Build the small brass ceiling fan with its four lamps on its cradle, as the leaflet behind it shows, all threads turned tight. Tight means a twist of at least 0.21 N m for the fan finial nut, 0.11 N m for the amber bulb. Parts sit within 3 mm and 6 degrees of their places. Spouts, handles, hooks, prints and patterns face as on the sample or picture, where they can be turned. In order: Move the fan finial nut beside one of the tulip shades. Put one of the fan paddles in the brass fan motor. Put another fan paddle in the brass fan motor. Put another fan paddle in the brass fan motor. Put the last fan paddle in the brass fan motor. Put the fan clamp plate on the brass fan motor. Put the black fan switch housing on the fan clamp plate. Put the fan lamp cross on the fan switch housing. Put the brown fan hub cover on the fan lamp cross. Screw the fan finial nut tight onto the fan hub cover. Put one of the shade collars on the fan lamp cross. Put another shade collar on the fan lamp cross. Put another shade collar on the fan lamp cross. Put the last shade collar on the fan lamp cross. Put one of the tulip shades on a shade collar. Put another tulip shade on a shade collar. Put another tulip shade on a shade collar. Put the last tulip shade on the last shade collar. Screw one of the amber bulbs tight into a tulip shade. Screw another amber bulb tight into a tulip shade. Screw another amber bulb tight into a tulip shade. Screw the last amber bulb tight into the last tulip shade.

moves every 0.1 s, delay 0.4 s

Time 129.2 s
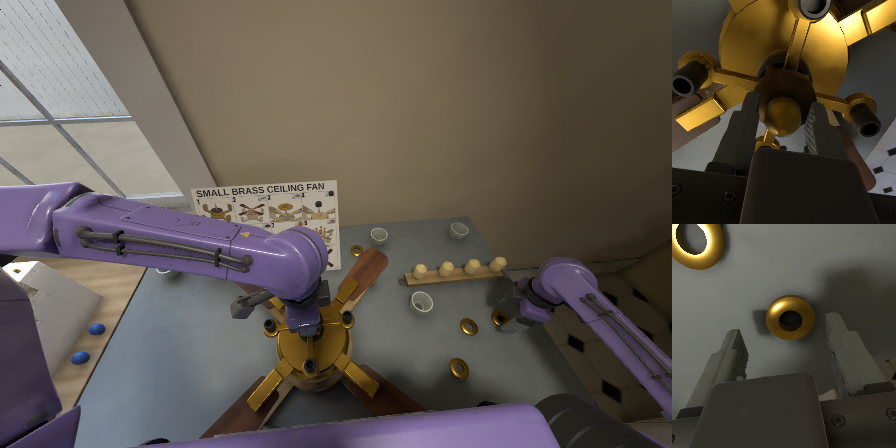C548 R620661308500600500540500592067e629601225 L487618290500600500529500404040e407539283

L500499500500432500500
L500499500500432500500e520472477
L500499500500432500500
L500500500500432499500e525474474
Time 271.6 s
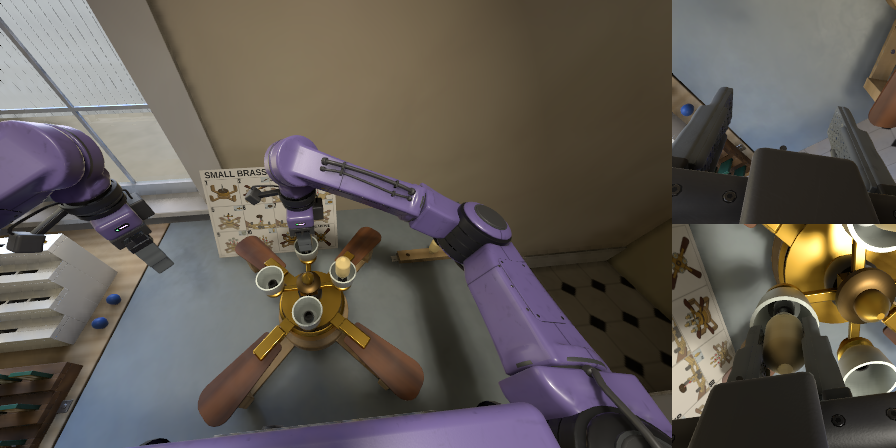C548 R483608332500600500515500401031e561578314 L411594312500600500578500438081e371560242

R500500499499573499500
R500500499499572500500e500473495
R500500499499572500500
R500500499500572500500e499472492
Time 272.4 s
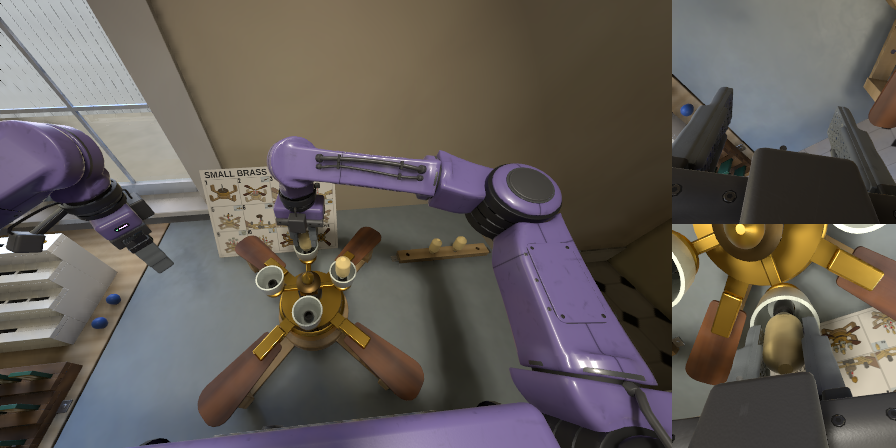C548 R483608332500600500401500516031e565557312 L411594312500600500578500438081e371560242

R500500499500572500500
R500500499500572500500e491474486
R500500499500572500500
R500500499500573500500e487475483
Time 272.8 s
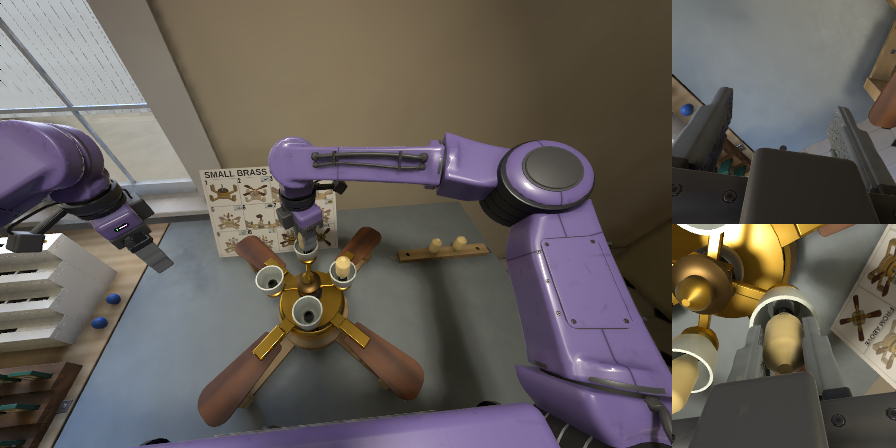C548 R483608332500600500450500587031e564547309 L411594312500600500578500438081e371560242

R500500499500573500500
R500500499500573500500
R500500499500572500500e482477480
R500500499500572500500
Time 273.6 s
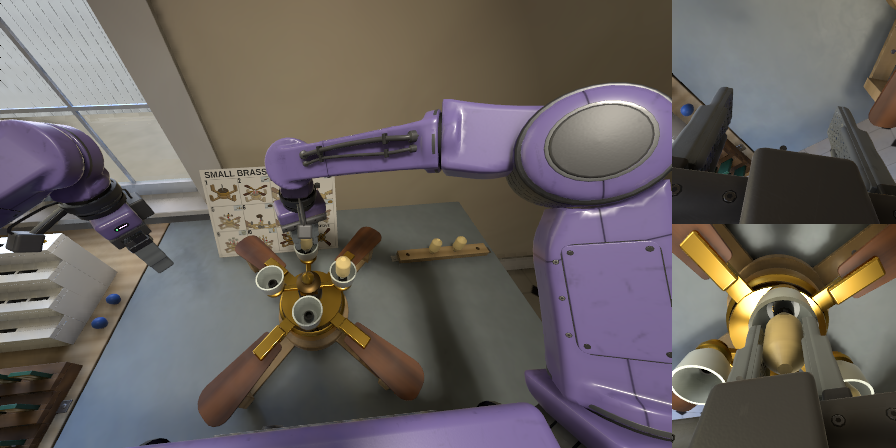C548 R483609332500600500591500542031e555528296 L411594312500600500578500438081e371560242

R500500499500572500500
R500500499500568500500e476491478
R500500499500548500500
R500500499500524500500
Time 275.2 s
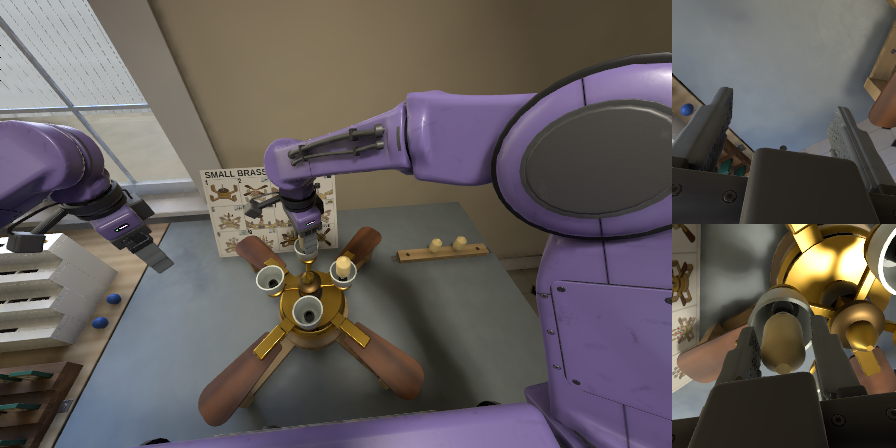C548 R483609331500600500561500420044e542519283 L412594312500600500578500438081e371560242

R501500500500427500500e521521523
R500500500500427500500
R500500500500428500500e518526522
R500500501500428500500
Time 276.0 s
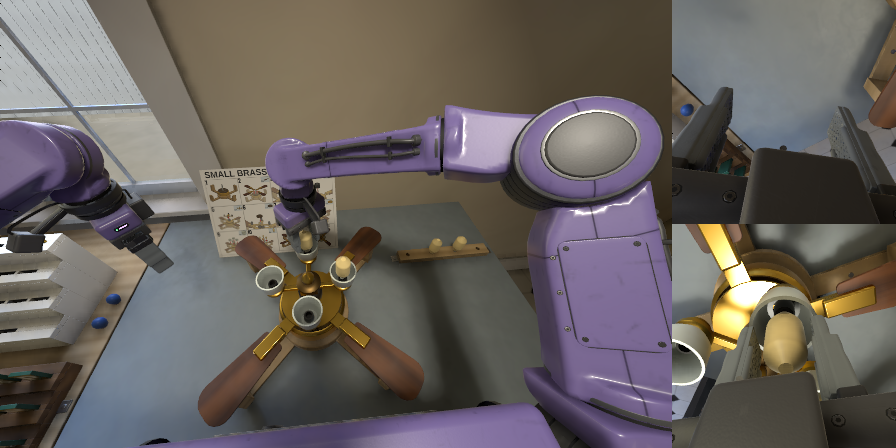C548 R483609332500600500566500575044e557531299 L411594312500600500578500438081e371560242

R500500500500427500500e508530514
R500500500500427500500
R500500500501427500500e505529511
R500500500501428500500
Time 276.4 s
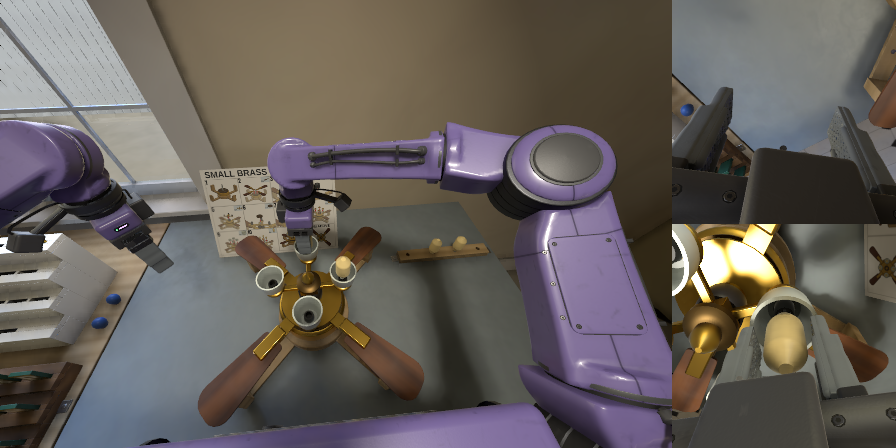C548 R483609332500600500483500599044e562541306 L411594312500600500578500438081e371560242

R500501500500428500500e502530509
R500500500500428500500
R500500500500428500500e500531507
R500500499500427500500
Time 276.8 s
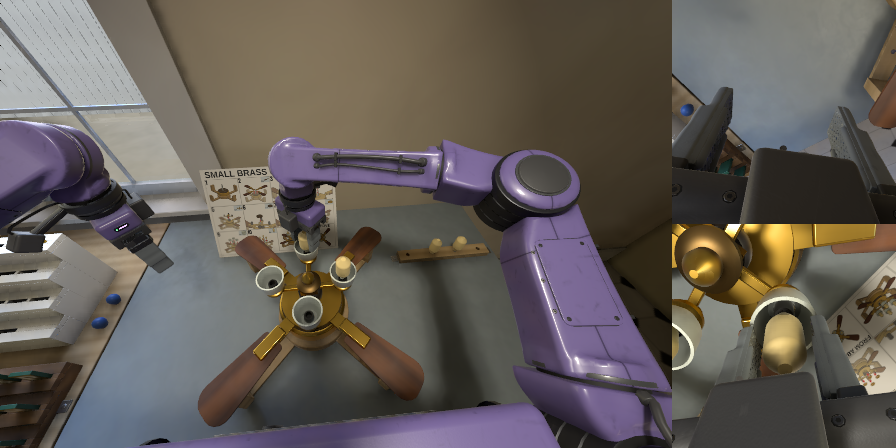C548 R483609332500600500413500549044e564551310 L411594312500600500578500438081e371560242

R500501499500427500500e495531505
R500500499500427500500
R500500500500431500500e496529502
R500500500501446500500 Le500500500
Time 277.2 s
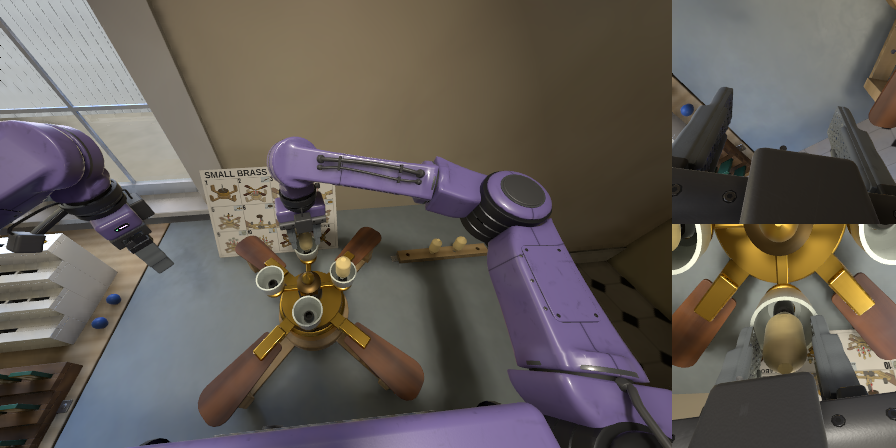C548 R483609332500600500407500464044e565561313 L411594312500600500578500438081e371560242

R500501500500464500480
R500500500500482500500
hold
hold
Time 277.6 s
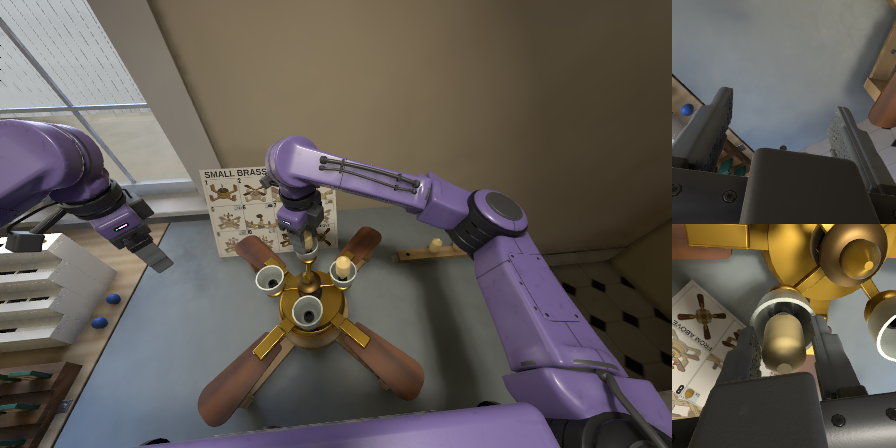C548 R483608332500600500468500405044e564570314 L412594312500600500578500438081e371559242

hold
R500500499500500500492
hold
hold
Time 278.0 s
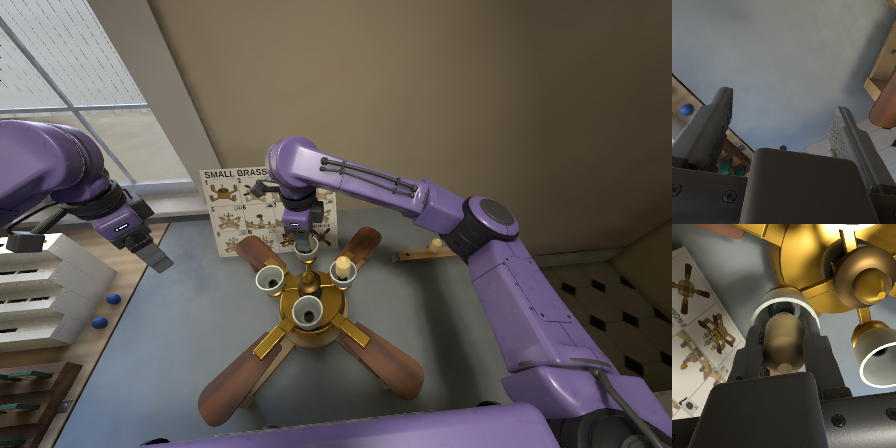C548 R483609332500600500491500400031e563575315 L411594312500600500578500438081e371560242

R500501499500524500500e501493500
R500501500500547500500
R500501500500565500500e506475498
R500501500500568500500
R500501500500568500500e502474497
R500501500500568500500
R500501499500568500500e501474495
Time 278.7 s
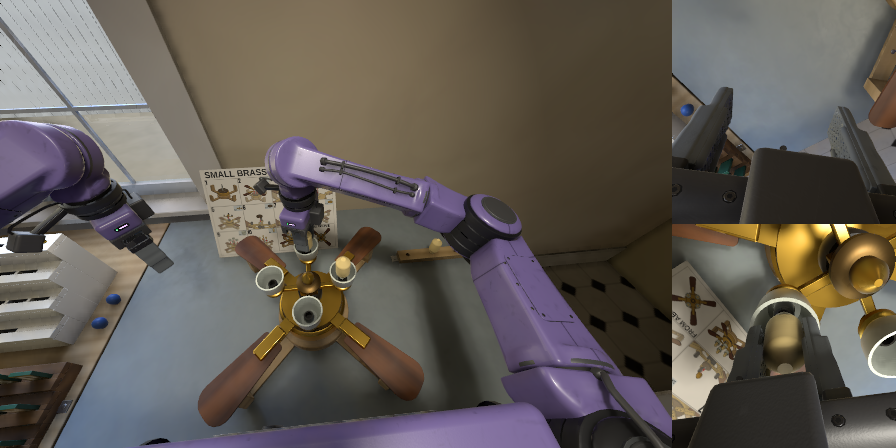C548 R483609332500600500468500405031e563573314 L411594312500600500578500438081e371560242

R500501499499568500500
R500501499499568500500e499474493
R500501499499568500500e498476493
R500500499500568500500
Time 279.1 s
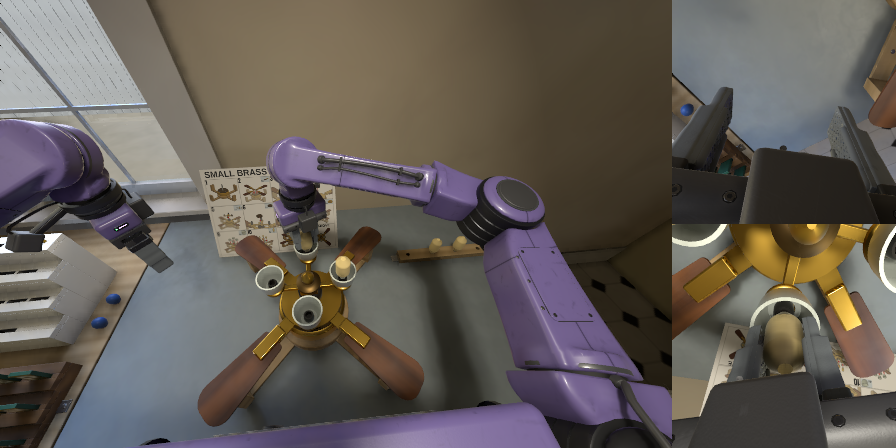C548 R483609332500600501409500459031e565563314 L411594312500600500578500438081e371560242

R500501499500568500500e495475491
R500501499500568500500
R500501499500568500500e493474488
R500501499500568500500
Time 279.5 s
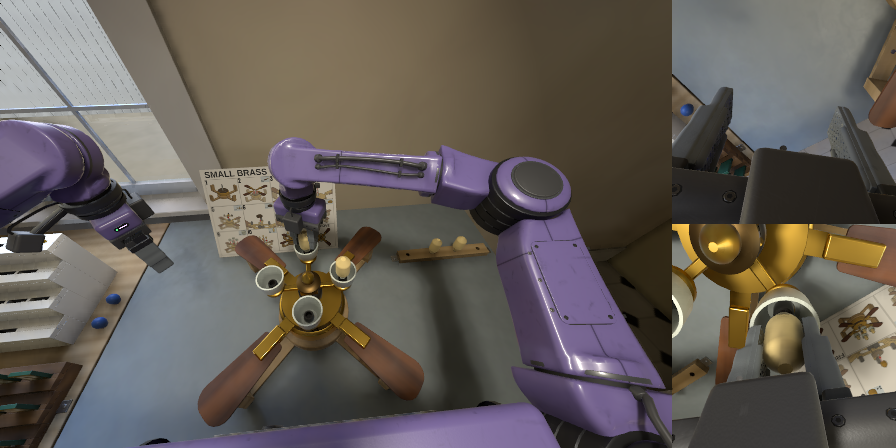C548 R483609332500600500409500540031e565553311 L411594312500600500578500438081e371560242

R500500499500568500500e491476487
R500500499500568500500
R500501499500568500500
R500501499500568500500e486476483
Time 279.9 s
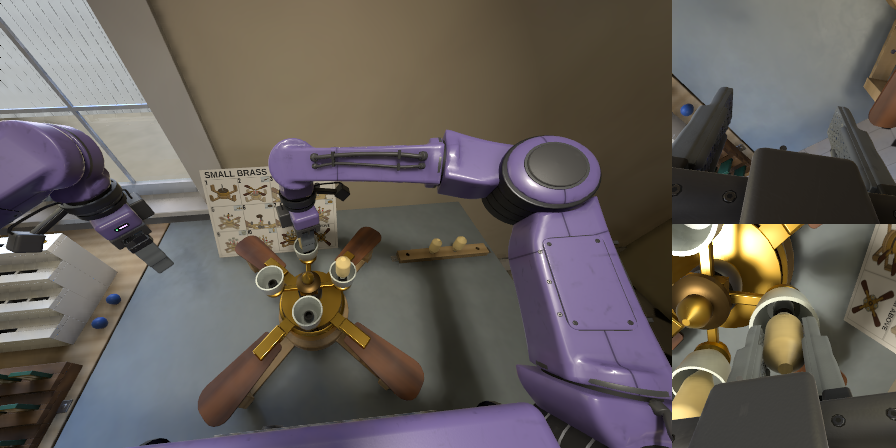C548 R483609332500600500468500595031e563544307 L411594312500600500578500438081e371560242

R500501499500568500500
R500501499500568500500
R500500499500568500500e482480480
R500500499500568500500
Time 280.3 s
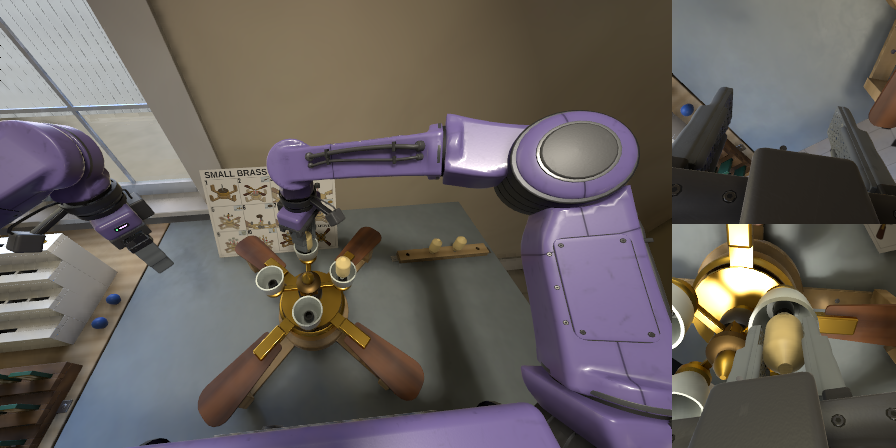C548 R483609332500600500540500592031e559535302 L411594312500600500578500438081e371560242

R500501499500566500500
R500500499500557500500
R500500499500547500500e485491485
R500500499500540500500
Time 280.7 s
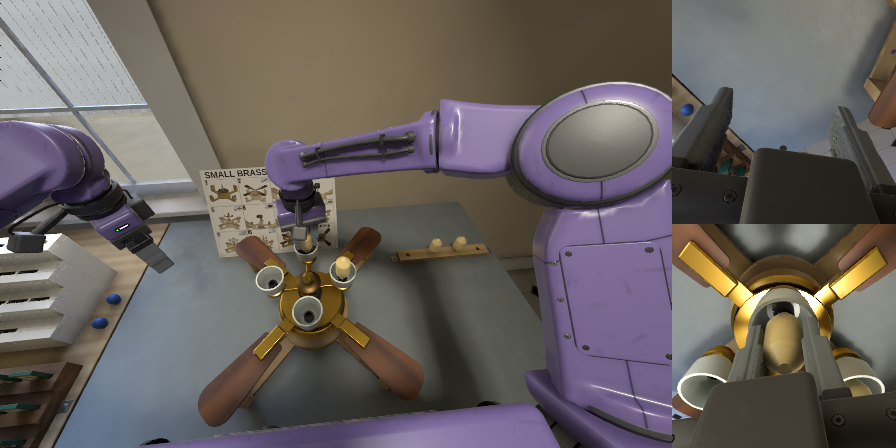C548 R483609332500600500597500522031e554527295 L411594312500600500578500438081e371560242

R500500499500537500500
R500500499500536500500
R500500499500535500500
R500500499500529500500
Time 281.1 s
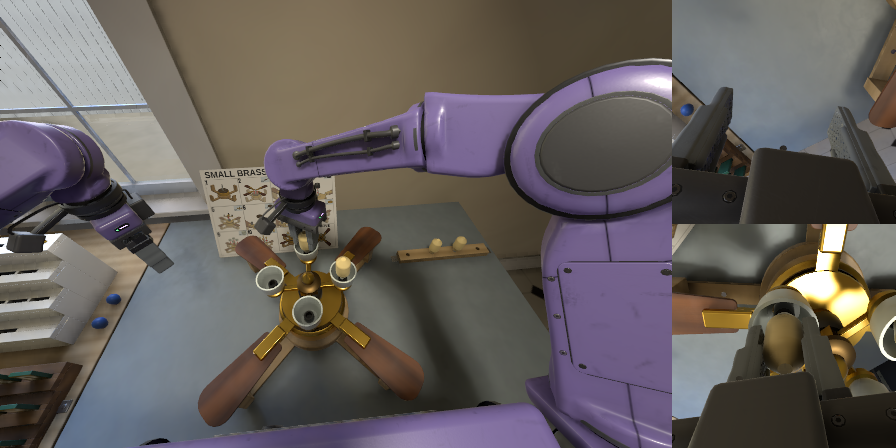C548 R483609332500600500588500452031e547522288 L412594312500600500578500438081e371560242

R500500499500496500500
hold
hold
hold
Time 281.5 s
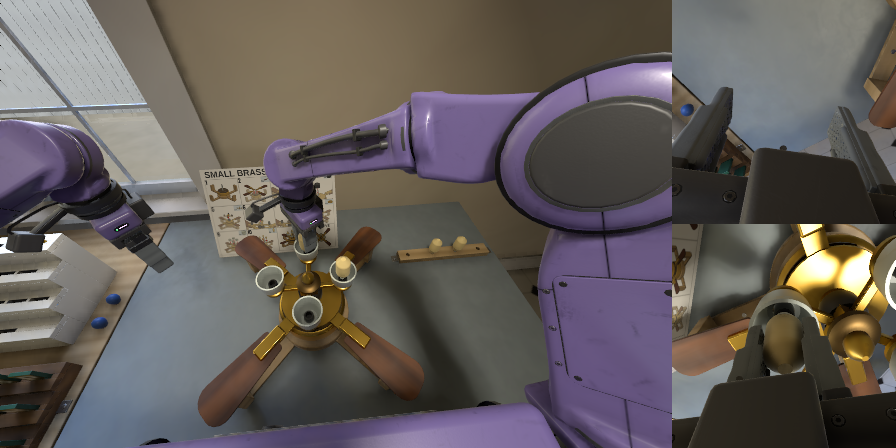C548 R483609332500600500558500419031e543520284 L412594312500600500578500438081e371560242

hold
R501500500500505500500
R501500500500510500500
R501500500500515500500
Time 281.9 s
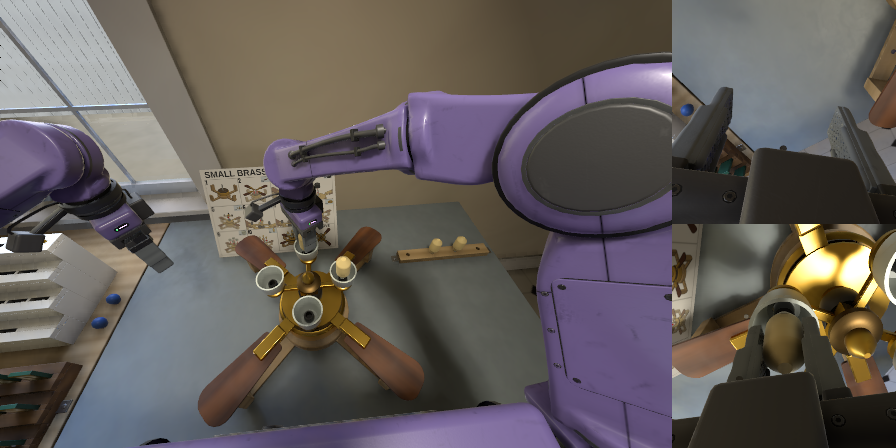C548 R483609332500600500560500420031e543519283 L411594312500600500578500438081e371560242

R501500500500517499500
R501500500500517500500e496499496
R501500500500517500500
R501500500500512500500
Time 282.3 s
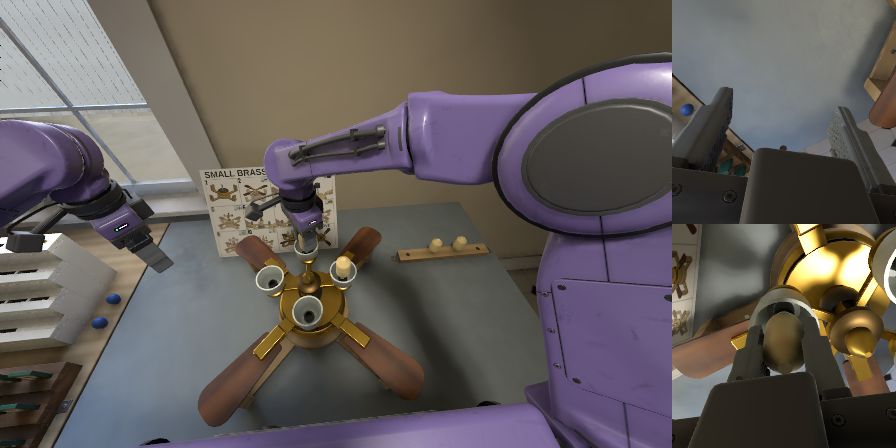C548 R483609332500600500557500418031e542519283 L412594312500600500578500438081e371560242

hold
hold
hold
R501500499500501500522
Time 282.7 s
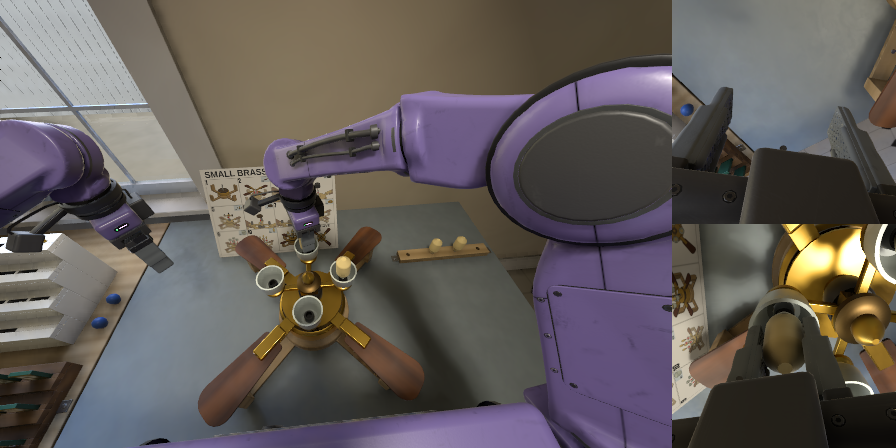C548 R483609332500600500540500408031e541519281 L412594312500600500578500438081e371560242

hold
hold
hold
hold
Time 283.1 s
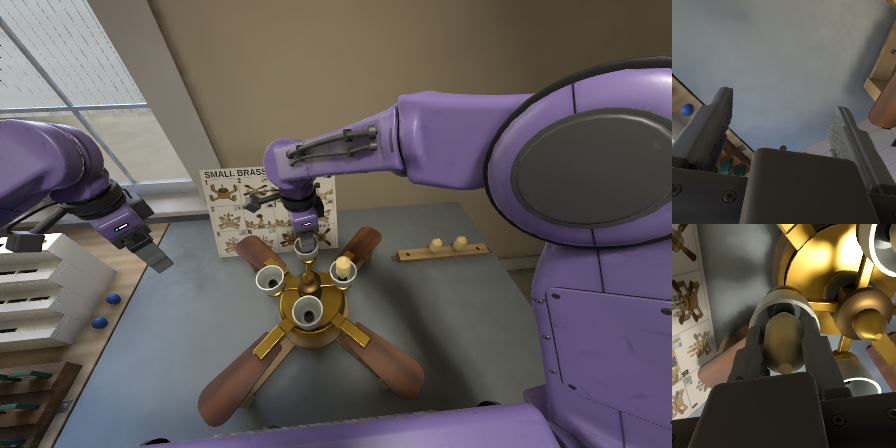C548 R483609332500600500535500406031e540519281 L412594312500600500578500438081e371560242

hold
R500496500
R500490500
R500480500
R501468500500499500500
R508463502500494500500
R518465505500485500500
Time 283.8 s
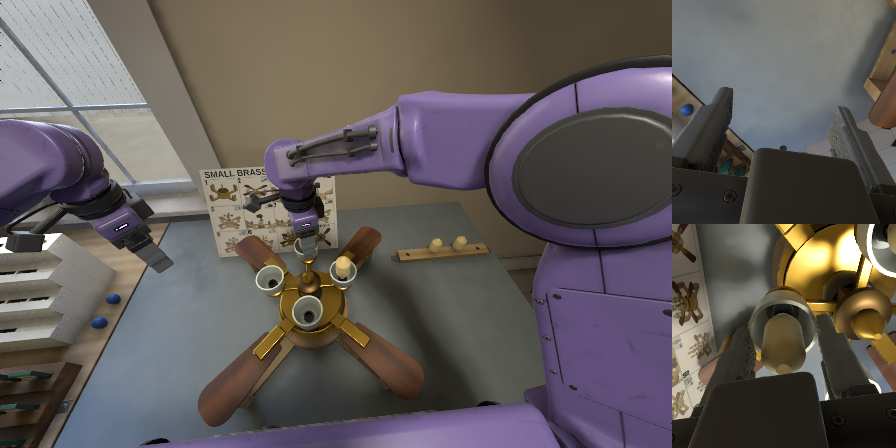C548 R483609332500600500535500406053e540519281 L412594312500600500578500438081e371560242

R534479508500473500500e537494506
R548495513500462500500e549498513
R559510516500454500500e557504518
R564519517499450499500e560510520
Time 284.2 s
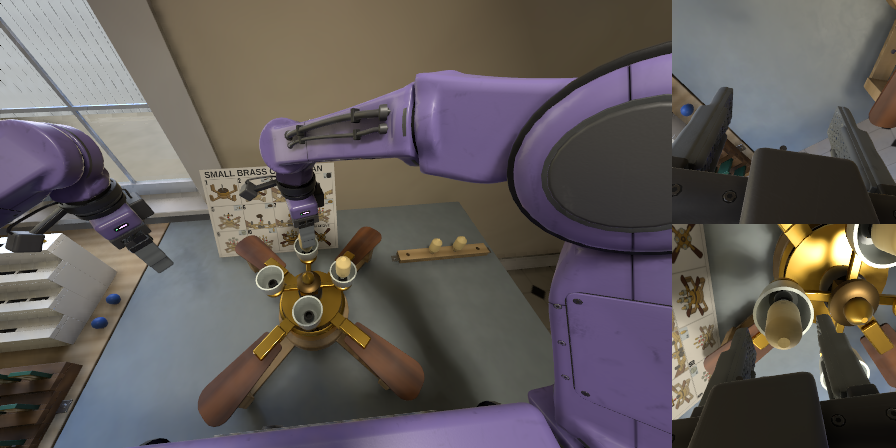C548 R484599332500600500536500407053e542516278 L412594312500600500578500438081e371560242

R564524517499449499500e561516519
R564526516500448499500e561522517
R564527516500448500500e560526514
R564526516500448500500e559530510
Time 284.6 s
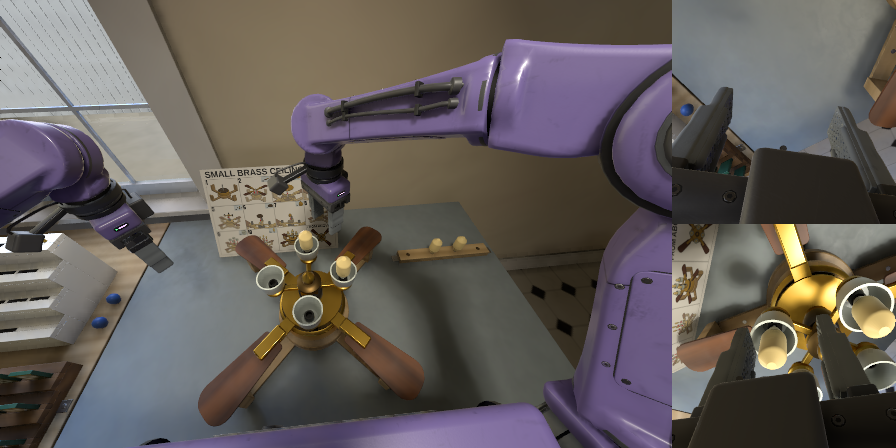C548 R498595336500600501570501429053e558515282 L412594312500600500578500438081e371560242

R565526517500448499500e557534507
R564526517500448499500e554537503
R564526517500448499500e550539500
R564526517500449499500e546539496
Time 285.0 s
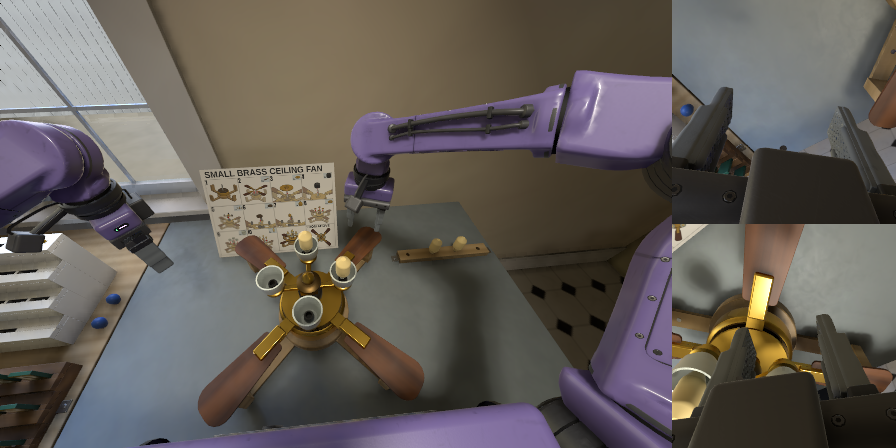C548 R521604342500600500599500484053e580522288 L412594312500600500578500438081e371560242

R564526517500449499500e541539493
R564526517501449500500e536538491
R564526517500448500500e531537490
R565526517500448499500e527535490
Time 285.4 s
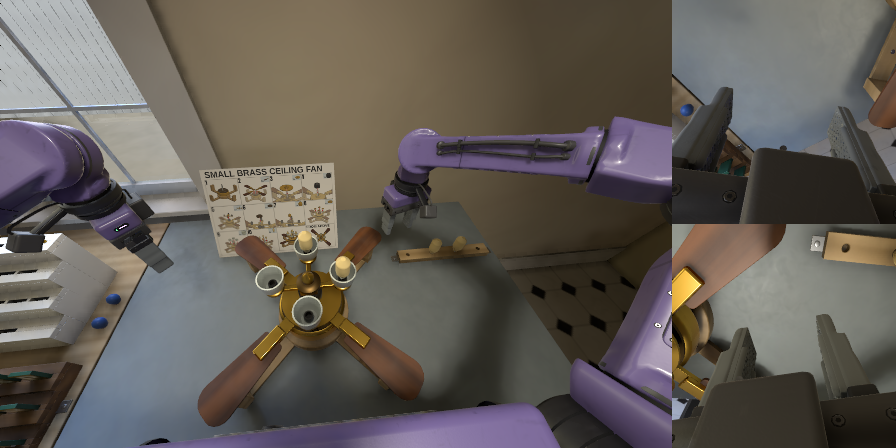C548 R543613348499600500589501546053e599535290 L411594312500600500578500438081e371560242

R564526517500448499500
R564526517501448499500
R563525517501449500500
R561524516501451500500
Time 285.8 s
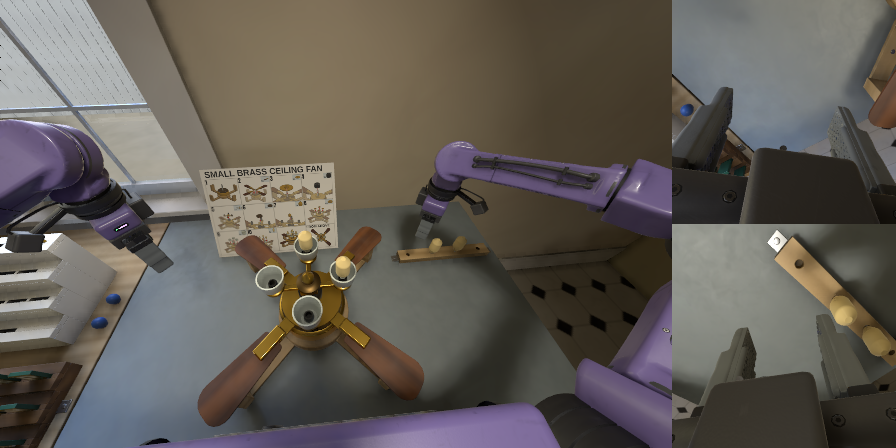C548 R566623355499600500545500589053e613548287 L411594312500600500578500438081e371560242

R552520514500457500500
R539515511500467499500
R524509508501480499500
R510504504501490499500
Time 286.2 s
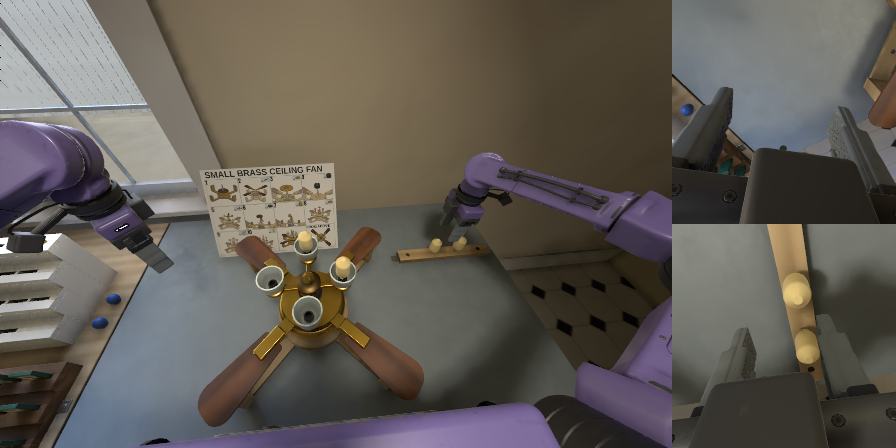C548 R588632361500600500483500599053e620559285 L411594312500600500578500438081e371560242

R503501501501497500500
hold
hold
hold
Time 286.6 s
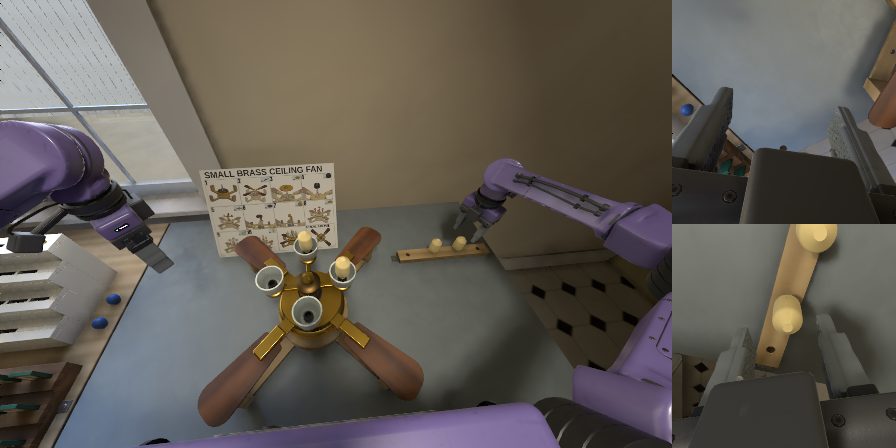C548 R604639365500600499443501582053e620564285 L411594312500600500578500438081e370560242

hold
hold
R498499501
hold
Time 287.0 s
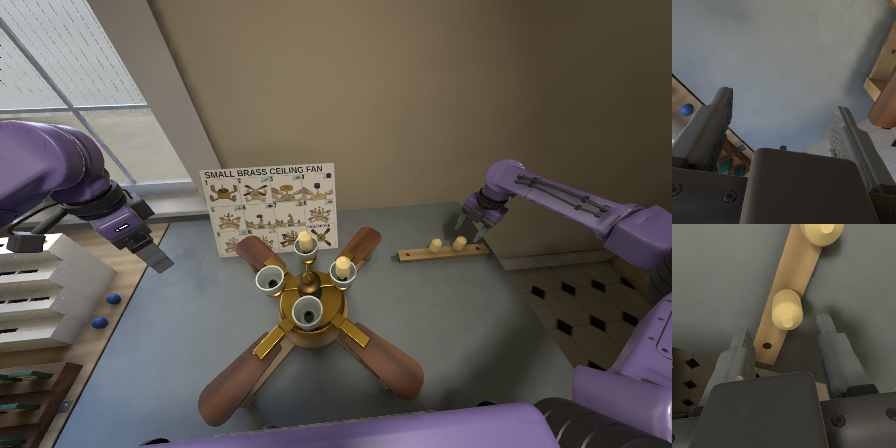C548 R605639365500600500441500581053e621564285 L411594312500600500578500438081e371560242

hold
hold
R501504500
R502508501
R502516502e499509503
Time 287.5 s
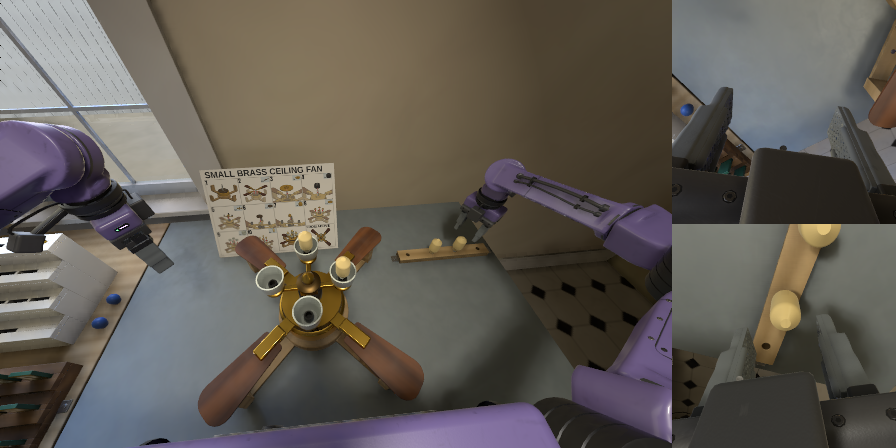C548 R605639365500600500441500581053e621564285 L411594312500600500578500438081e371560242

R502522502
R502528501
R501529501
R500527500
R499522500
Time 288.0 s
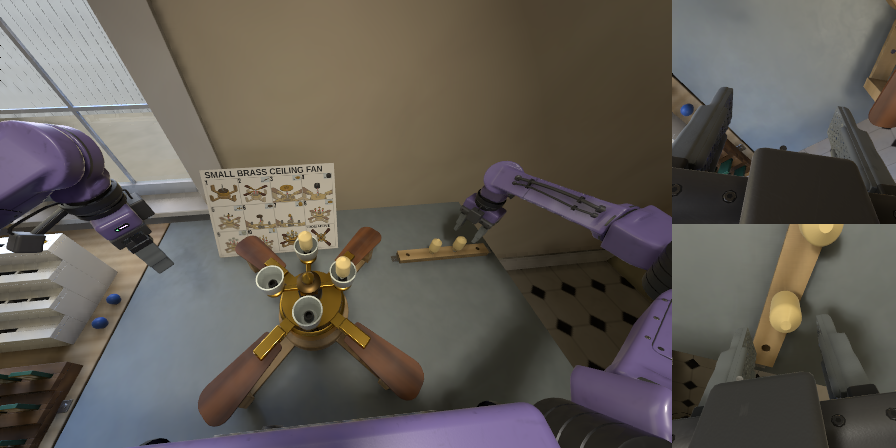C548 R605641366500600500441500581053e620565286 L411594312500600500578500438081e371560242

R500516500
R500509500
R500504500
R500501500500500500460
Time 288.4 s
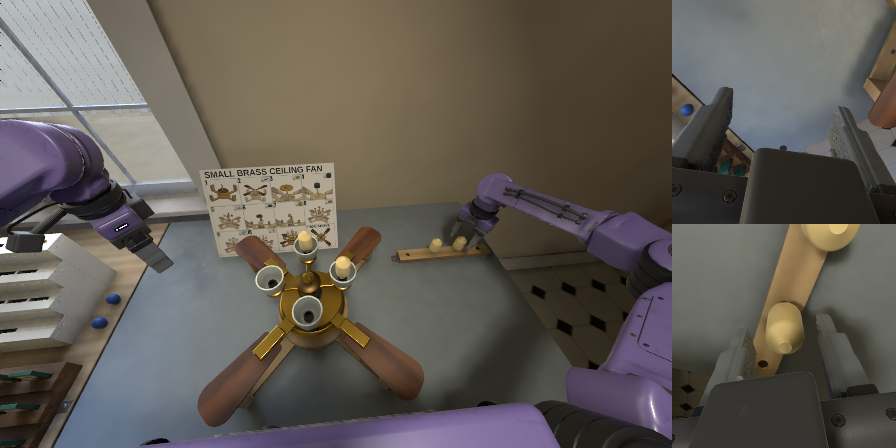C548 R605651366500600500441500581053e619569288 L411594312500600500578500438081e371560242

R500500500500500500460
R500500500500500500460
R500500500500500500490
R500499500500500500490
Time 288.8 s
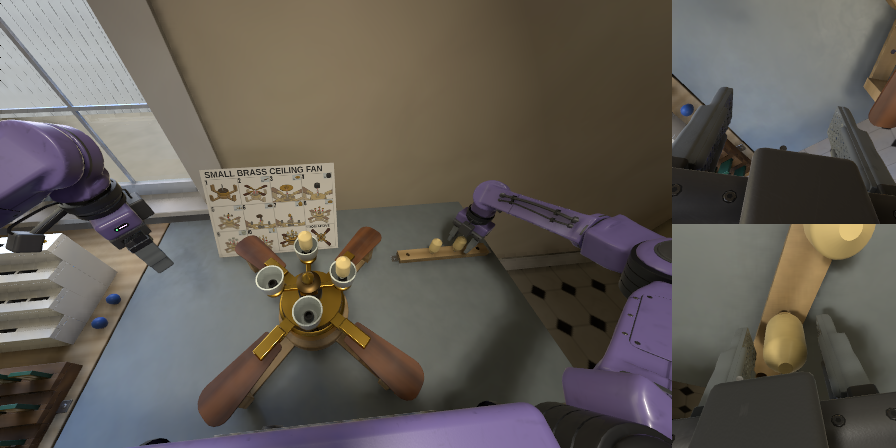C548 R605655366500600500441500581053e618570289 L411594312500600500578500438081e371560242

R500496500500500500490
R500492500
R499483500500499500500
R498473498500498500500
R491461494500492500500
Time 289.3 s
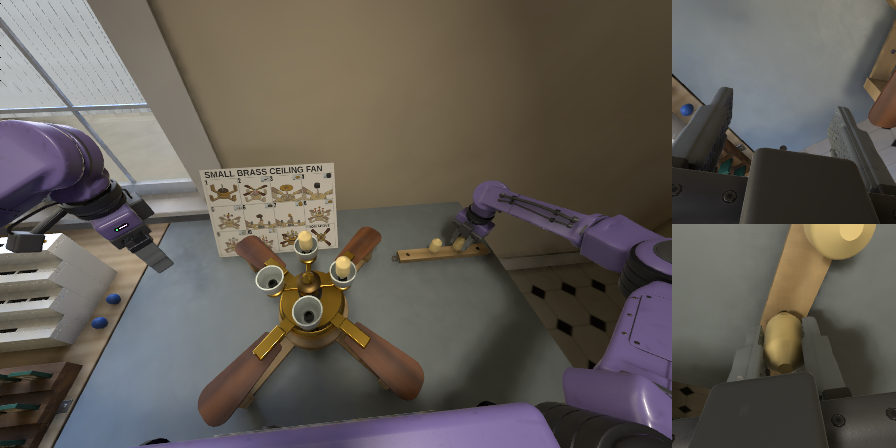C548 R605655366500600500441500581031e618570289 L411594312500600500578500438081e371560242

R483453489500486500500
R471448483499477500500e509487484
R462447477499469500500e509489484
R454451472499462500500
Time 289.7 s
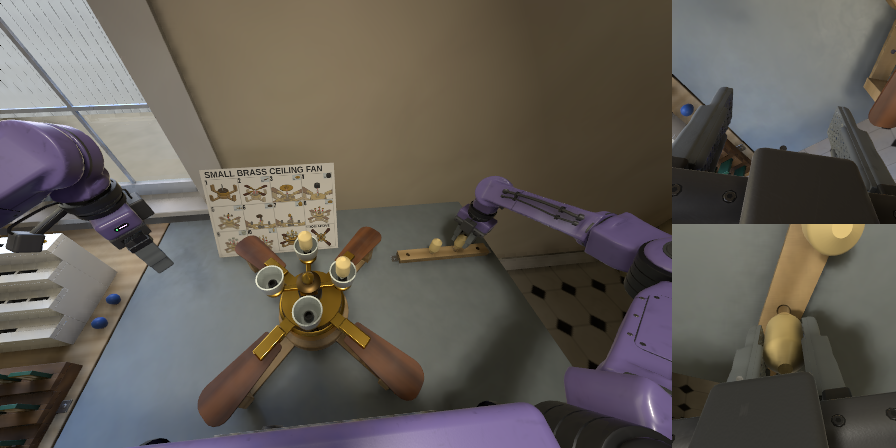C548 R605650366500600500440500580031e619568288 L411594312500600500578500438081e371560242

R449456469499458500500
R445461466499455500500
R443464465499453500500
R442466464499452500500
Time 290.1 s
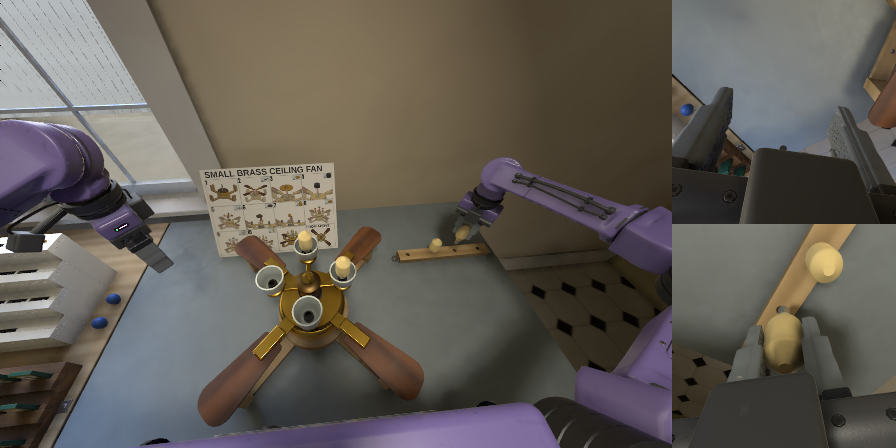C548 R597633361500600501423500564031e623564282 L411594312500600500578500438081e371560242

R441467464499451500500
R441466464499451500500e490487509
R441466464499451501500
R441466464499452501500
